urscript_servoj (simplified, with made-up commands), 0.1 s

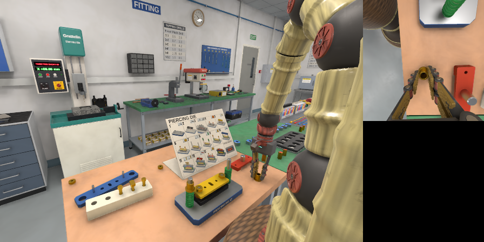R joints 44 7 42 104 1 27 36, 356 -309 31, 0 0 -100, 98 18 0, 24. Torso joints 238. Base. Camera -44 337 496, 83 -47 -29, -49 -87 1
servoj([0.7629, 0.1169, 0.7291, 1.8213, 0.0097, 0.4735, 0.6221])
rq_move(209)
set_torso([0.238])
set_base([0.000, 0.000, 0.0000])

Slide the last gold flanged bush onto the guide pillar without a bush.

servoj([0.7620, 0.1074, 0.7232, 1.8255, 0.0093, 0.4843, 0.6235])
rq_move(254)
set_base([0.000, 0.000, -0.0001])
